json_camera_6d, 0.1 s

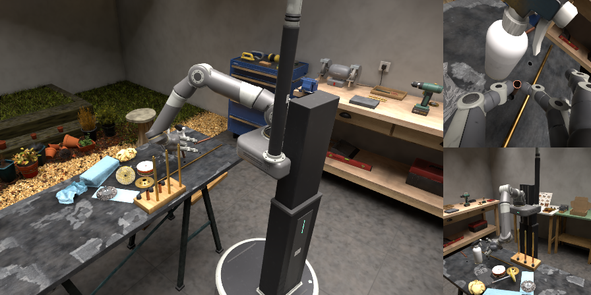R -238 6 1811, 34 24 91, 94 -16 -31, 8, tips 0 -18 175, 30 94 177, 0 14 177, -30 95 176. Base. Camera 1024, 3 -86 -51
{"arm": {"position": [-0.238, 0.006, 1.811], "rotation": [-0.069, -0.958, 0.279, 0.937, -0.158, -0.312], "gripper": 0.008, "thumb": [0.000, -0.018, 0.175], "index": [0.030, 0.094, 0.177], "middle": [0.000, 0.014, 0.177], "ring": [-0.030, 0.095, 0.176]}, "base": [0.000, 0.000, 0.000]}

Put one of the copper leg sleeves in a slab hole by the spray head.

{"arm": {"position": [-0.237, 0.006, 1.820], "rotation": [-0.161, -0.950, 0.269, 0.950, -0.222, -0.217], "gripper": 0.000, "thumb": [0.000, -0.006, 0.170], "index": [0.030, 0.094, 0.177], "middle": [0.000, -0.005, 0.169], "ring": [-0.030, 0.095, 0.176]}, "base": [0.000, 0.000, 0.000]}
